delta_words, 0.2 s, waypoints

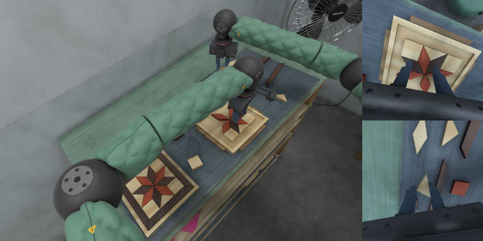R 116 587 744, 0 100 1, 91 1 -42, 28. L 145 594 458, 0 100 0, -66 0 -75, 45. Camera 668, -10 79 60, 99 13 0

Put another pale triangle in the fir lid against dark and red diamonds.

R right 6 down 1 near 34 tipnear 1 ccw 10 close 9 L left 38 down 1 near 6 ccw 5
